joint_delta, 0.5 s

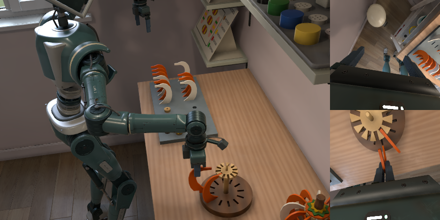R joints 97 114 -98 80 -93 89 -5, 181 -705 999, 0 0 -100, -49 -87 0, 5. L joints 105 47 -97 88 -80 94 -139, 507 260 1105, 0 0 -100, 0 -100 0, 110. Torso joints 457. Base. Camera -308 -1430 1902, 38 71 -59, 85 -52 -7

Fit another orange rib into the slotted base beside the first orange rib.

R496446487438514485491495 B500500500
